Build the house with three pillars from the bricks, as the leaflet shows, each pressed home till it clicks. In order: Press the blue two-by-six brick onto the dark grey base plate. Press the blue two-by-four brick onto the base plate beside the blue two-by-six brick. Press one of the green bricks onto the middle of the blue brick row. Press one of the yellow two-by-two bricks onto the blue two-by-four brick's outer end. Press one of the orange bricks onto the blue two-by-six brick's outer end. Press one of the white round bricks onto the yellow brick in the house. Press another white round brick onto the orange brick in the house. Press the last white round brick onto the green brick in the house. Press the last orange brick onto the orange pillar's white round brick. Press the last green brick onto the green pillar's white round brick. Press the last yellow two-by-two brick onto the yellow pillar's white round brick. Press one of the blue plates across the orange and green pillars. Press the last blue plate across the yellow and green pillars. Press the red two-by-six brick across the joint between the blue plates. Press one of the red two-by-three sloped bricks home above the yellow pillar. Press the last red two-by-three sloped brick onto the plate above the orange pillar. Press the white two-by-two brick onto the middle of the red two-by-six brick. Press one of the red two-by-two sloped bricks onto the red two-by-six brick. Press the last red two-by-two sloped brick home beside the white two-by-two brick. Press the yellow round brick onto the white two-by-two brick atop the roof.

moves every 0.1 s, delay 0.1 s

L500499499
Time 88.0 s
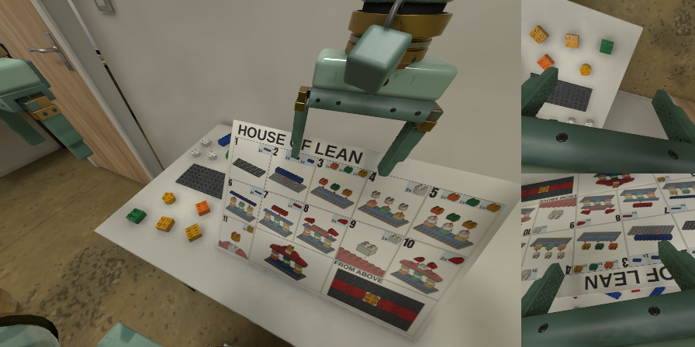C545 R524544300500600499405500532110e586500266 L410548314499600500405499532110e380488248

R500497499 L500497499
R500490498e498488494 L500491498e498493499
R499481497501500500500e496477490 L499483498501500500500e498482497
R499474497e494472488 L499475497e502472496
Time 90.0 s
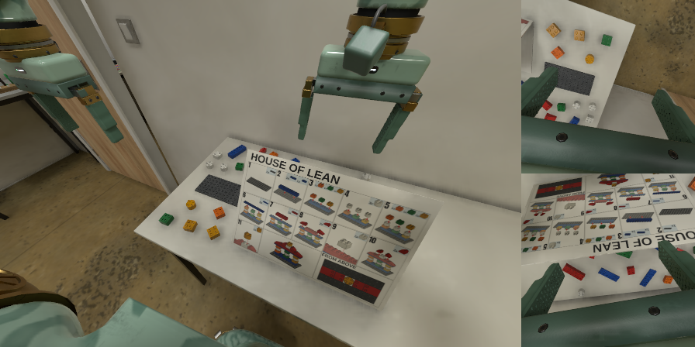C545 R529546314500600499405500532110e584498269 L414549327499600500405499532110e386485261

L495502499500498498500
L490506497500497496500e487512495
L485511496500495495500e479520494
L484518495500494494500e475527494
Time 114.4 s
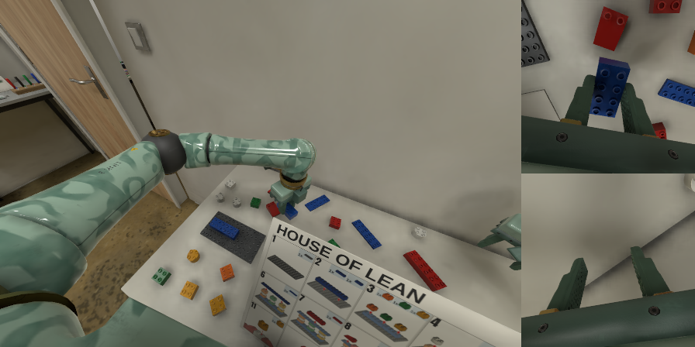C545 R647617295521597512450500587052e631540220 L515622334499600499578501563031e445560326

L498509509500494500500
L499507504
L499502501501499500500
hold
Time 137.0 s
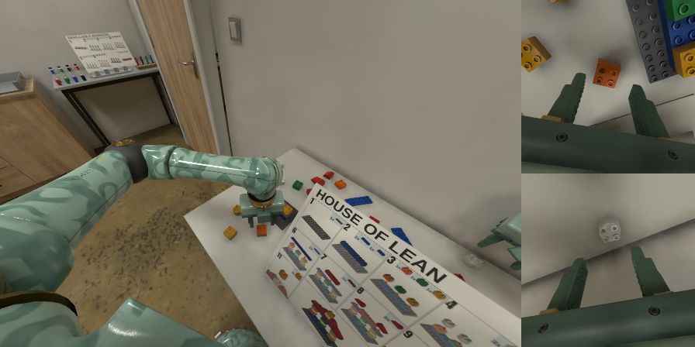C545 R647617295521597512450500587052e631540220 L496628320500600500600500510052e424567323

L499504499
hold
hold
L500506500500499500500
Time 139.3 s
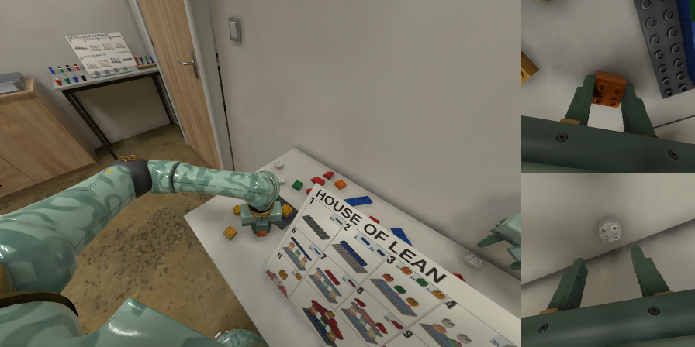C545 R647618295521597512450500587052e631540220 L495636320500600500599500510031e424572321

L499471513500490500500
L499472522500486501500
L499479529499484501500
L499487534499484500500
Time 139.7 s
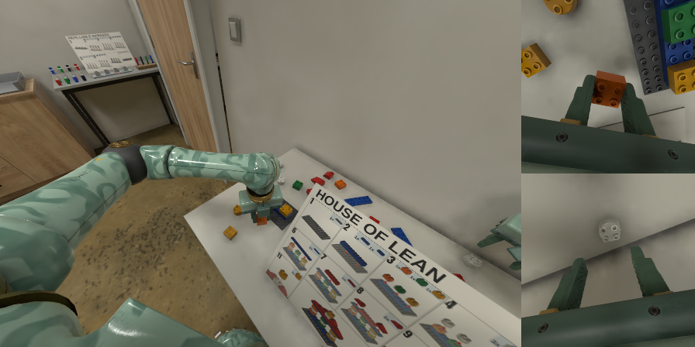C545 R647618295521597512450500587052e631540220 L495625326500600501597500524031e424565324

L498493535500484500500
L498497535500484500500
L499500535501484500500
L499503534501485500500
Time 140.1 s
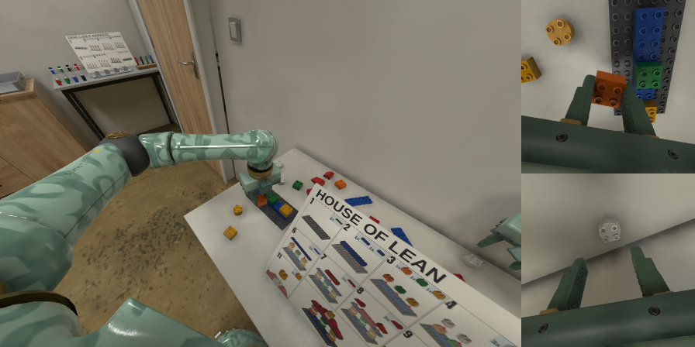C545 R647618295521597512450500587052e631540220 L494621340500600499588501547031e425561325

L499504532500487500500
L499506527500489500500
L500508522501491500500
L500509514501494500500
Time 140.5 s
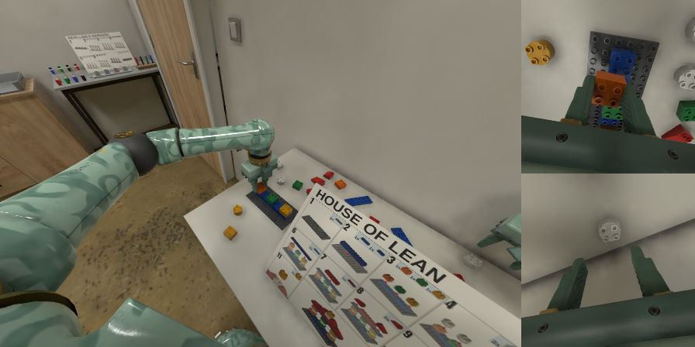C545 R647618295521597512450500587052e631540220 L494623354499600498577502564031e429561326

L500508508501497500500
L500505502
hold
hold
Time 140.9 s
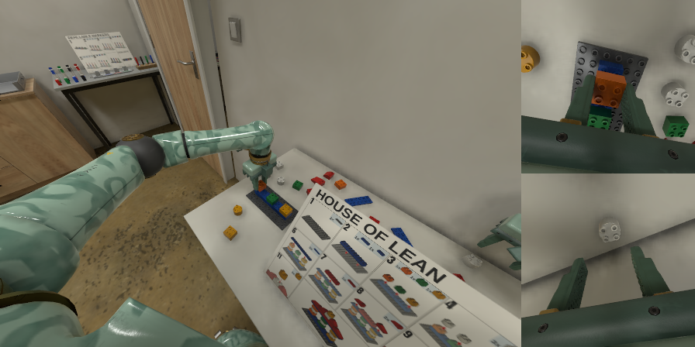C545 R647618295521597512450500587052e631540220 L494626358499600499573501568031e431563325

L499500500
L500501500
L500504500500499500500
L500507500
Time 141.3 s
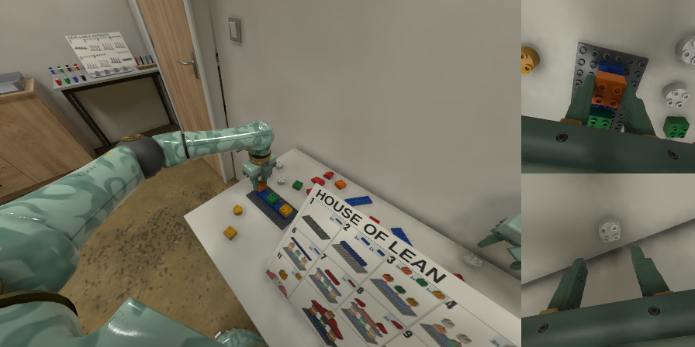C545 R647618295521597512450500587052e631540220 L494627358499600499573501568031e431563325

L500507500
L500504500
L500503500
L500502500
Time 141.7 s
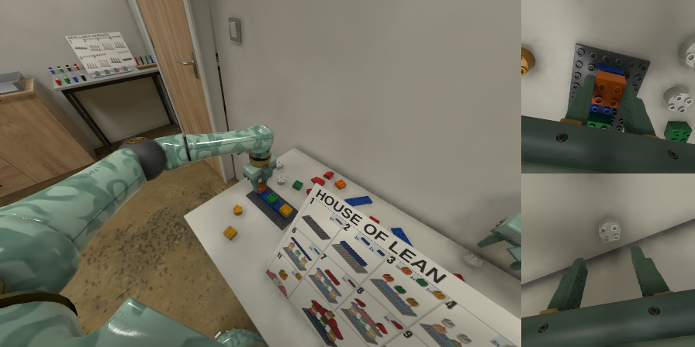C545 R647618295521597512450500587052e631540220 L494630359499600499573501569031e432564325

L500502500
L500503499
L500505499
L500508499
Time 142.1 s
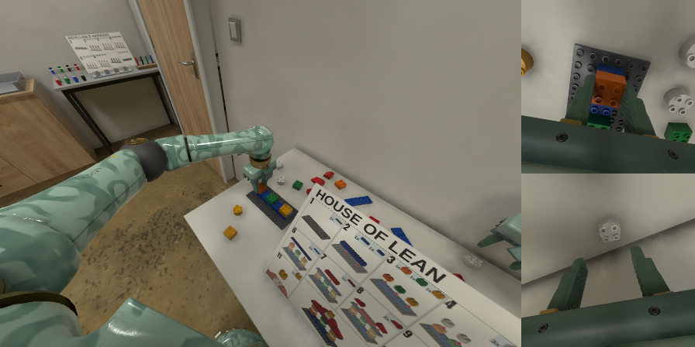C545 R647618295521597512450500587052e631540220 L494630359499600499573501569031e432565325

L500508499
hold
hold
L500502500
L500499500
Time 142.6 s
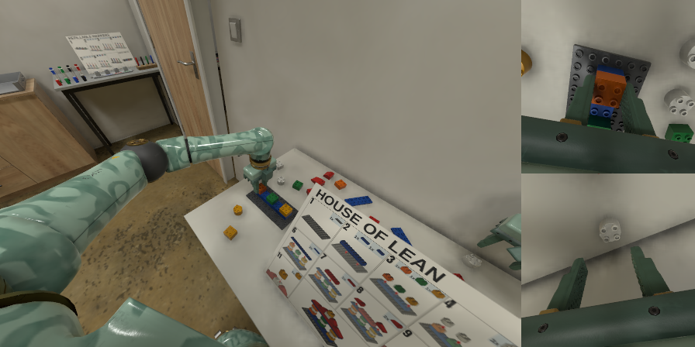C545 R647618295521597512450500587052e631540221 L494631359499600500573501568031e432565325

hold
L500499499500500500521
hold
hold
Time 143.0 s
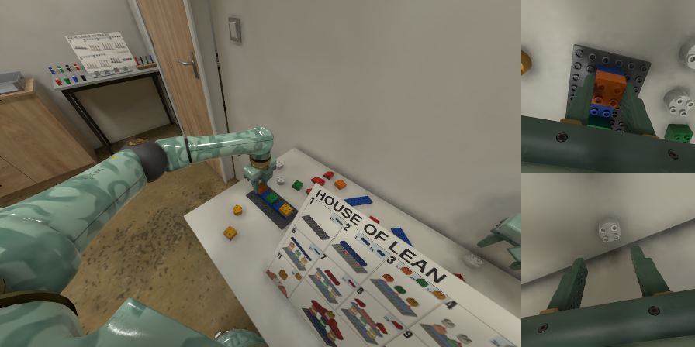C545 R647618295521597512450500587052e631540220 L494631359499600500573501568035e432565325

hold
hold
hold
R499505500 L499493500
R499512502 L498485501500499500500
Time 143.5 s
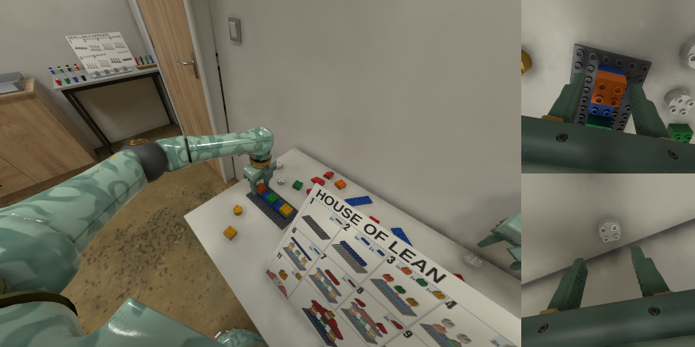C545 R647618295521597512450500587052e631540220 L494631359499600500573501568052e432565325

R498518503 L494477503500497500500
R498521503 L489472506500496500500
R498518503501499500500 L482473511500495500500
R499514502 L476478515500493499500
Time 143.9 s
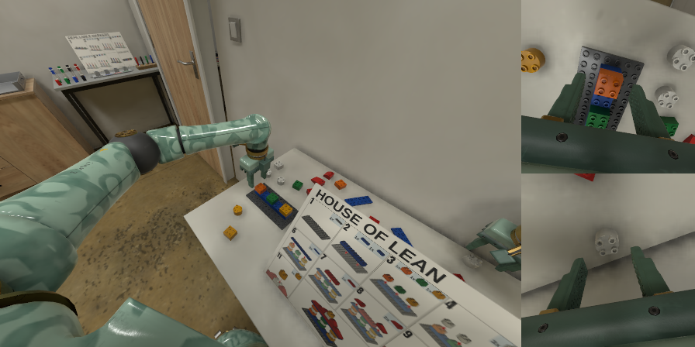C545 R646627296521597512450500586052e630543224 L489619362499600500569501573052e428559326

R499507501 L473486517500493499500
L474494516500495500500
L482503511500497500500
R500500500 L490509506500497500500
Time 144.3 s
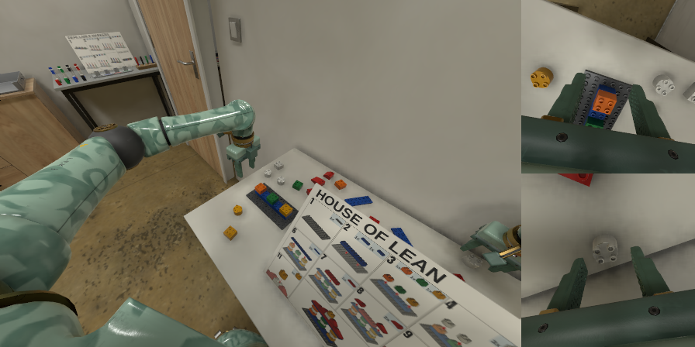C545 R646629297521597512449500586052e630544225 L480616368500600500563500577052e423557325

L496507503
L499502501
hold
hold
R501509499
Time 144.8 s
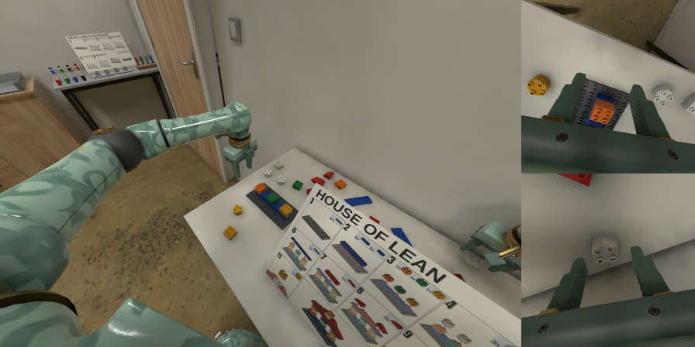C545 R646629297521597513449500586052e630544225 L478618369500600500562500579052e422558325

R503519498500501500500
R502517498
R501509499
hold
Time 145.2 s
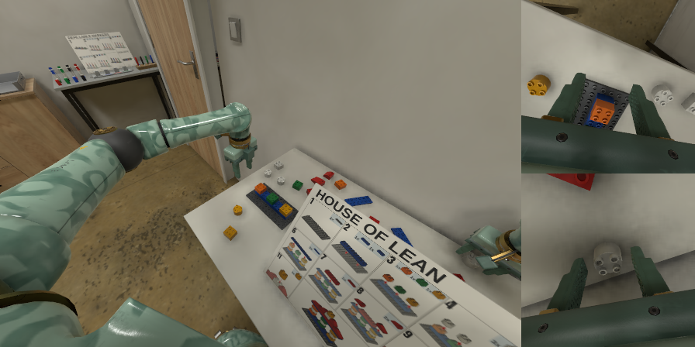C545 R647634296521597512450500587052e629546226 L478619369500600500562500579052e422558325

hold
hold
R499500499500500500460
R499500499500500500460
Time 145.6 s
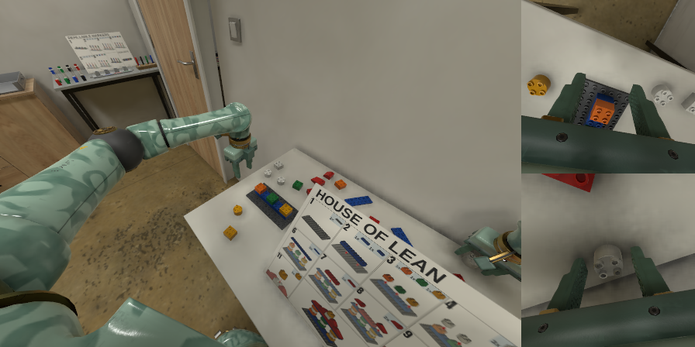C545 R647635296521597512450500587050e629547227 L478618369500600500562500579052e422558325

R500499499500500500465
R500499500
hold
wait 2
R497491499500502500500
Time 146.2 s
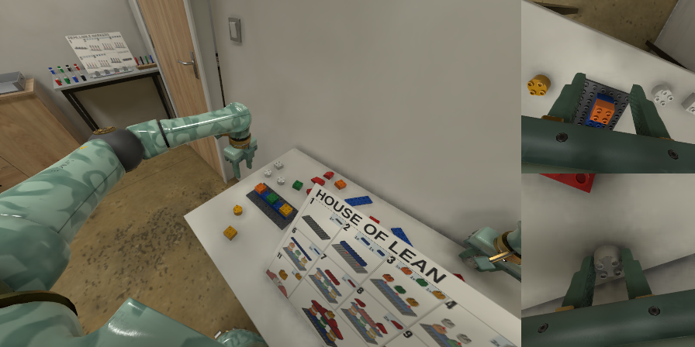C545 R647635296521597512450500587030e629547227 L478618369500600500562500579052e422558325

R493481499500505500500
R484476499500513500500
R475476500500522500500
R467479500499529500500
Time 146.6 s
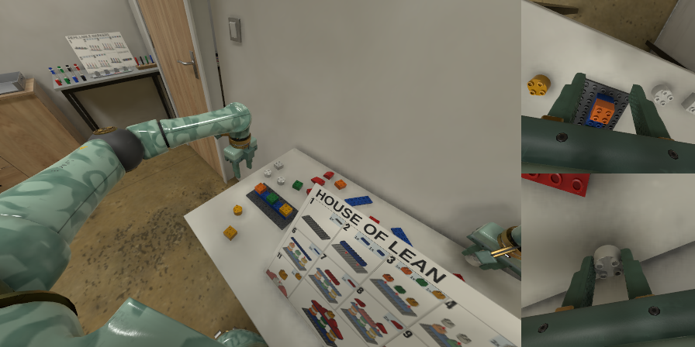C545 R643629296522597511459499591030e630544225 L478618369500600500562500579052e422558325

R462483499499533500500
R461488499499534500500
R461491499500534500500
R462494500500534500500e493496524
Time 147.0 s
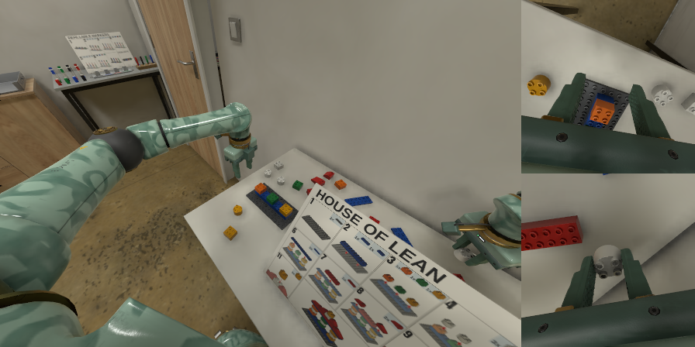C545 R628621296524597499504500600030e629541231 L478618369500600500562500579052e422558325

R461495499499534501500e493498522
R460495499499534501500e493501520
R459496499500533501500
R459498500500531500500
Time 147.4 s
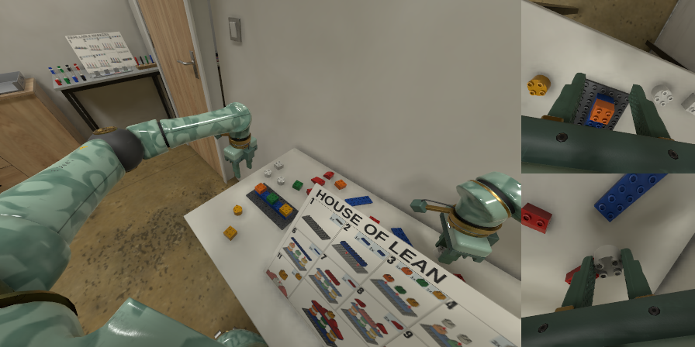C545 R612619295520597487551501586030e626541240 L478618369500600500562500579052e422558325

R462501500500526500500
R470505500500520501500
R479508499500514501500
R490506499500508501500
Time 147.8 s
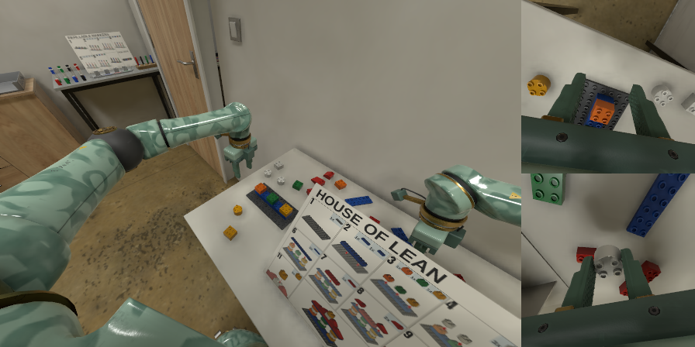C545 R596619296514597479580501560030e623544247 L478618369500600500562500579052e422558325

R497502500
hold
hold
B501501502
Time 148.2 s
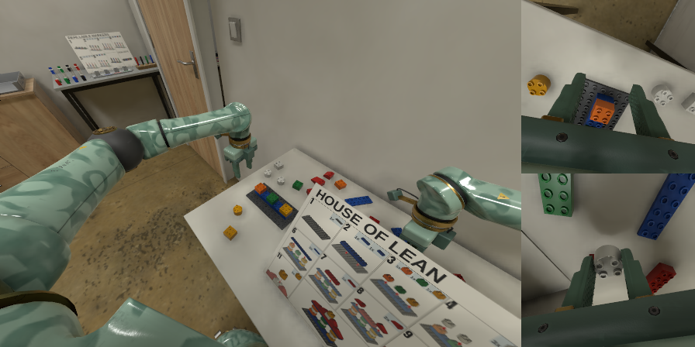C545 R593621296511597478584502554030e622546248 L478618369500600500562500579052e422558325

B504506505
B508513510
R498500501500500499500 L498501501 B511520515
B515525520
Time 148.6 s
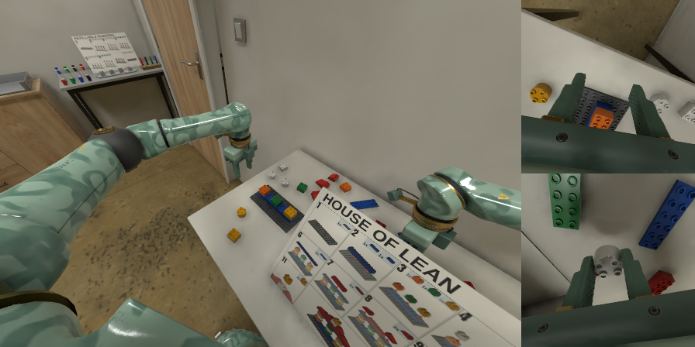C545 R593621296511597479584502554030e623546247 L478618369500600500562500579052e423558325

B518529523
R500499500 B519532525
B520534526
B520534527
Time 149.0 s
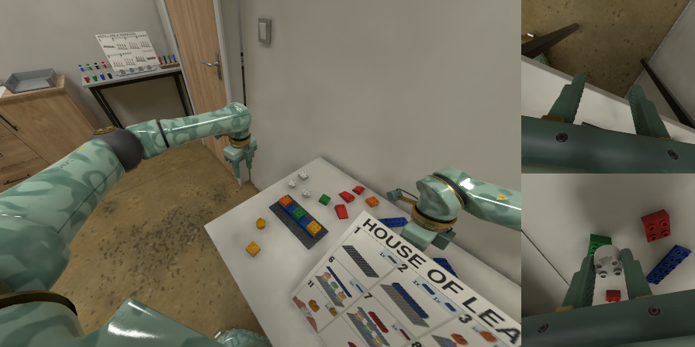C545 R593621296512597479584502554030e623546245 L478618369500600500562500579052e424558324

B518531525
B516527521
B513522517
B510516513
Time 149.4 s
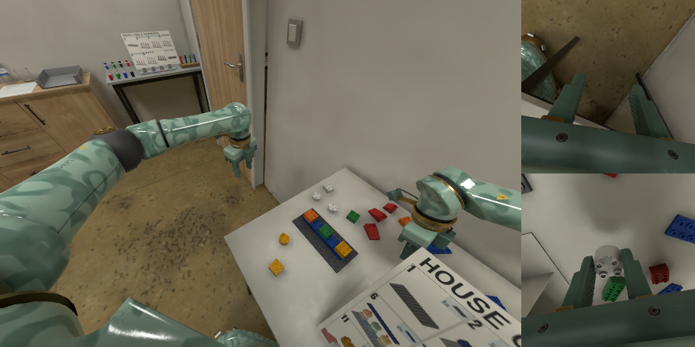C545 R593621295512597479584501554030e623546246 L478618369500600500562500579052e423558324

B506510508
hold
hold
hold
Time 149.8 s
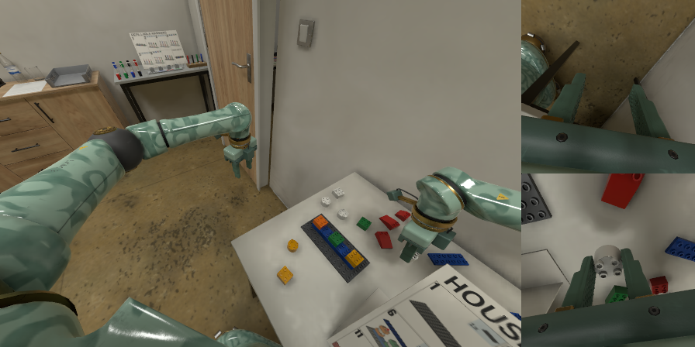C545 R593621296512597479584501554030e622546248 L478618369500600500562500579052e421558325

hold
hold
hold
hold
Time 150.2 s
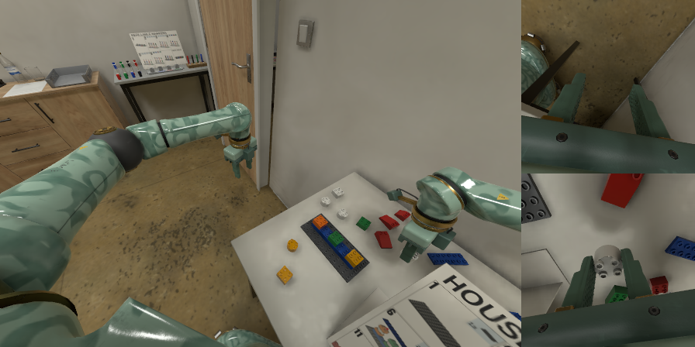C545 R593621296512597479584501554030e622546248 L478618369500600500562500579052e422558325

R499491499
R496482499
R484478500
R470481501
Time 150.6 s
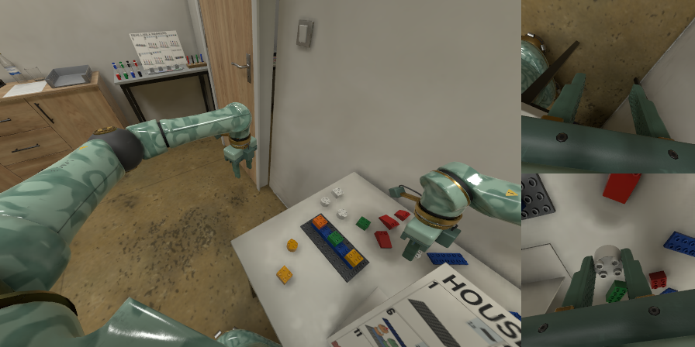C545 R592616295512597479584501554030e622544248 L478618369500600500562500579052e421558325

R457491502
R450500502
R451507502
R457510501
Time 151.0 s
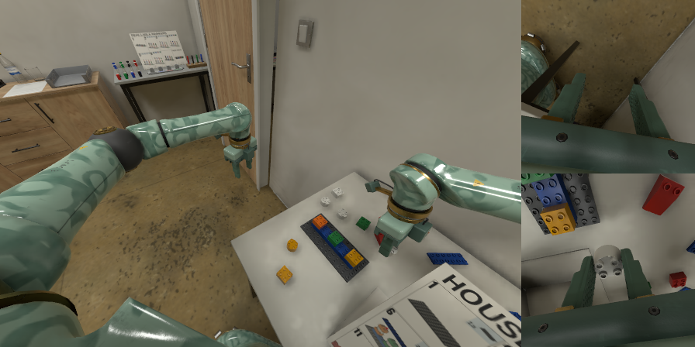C545 R574614296513597479584501554030e617543256 L478618369500600500562500579052e422558325

R465512500
R474513500
R484512500
R492510500
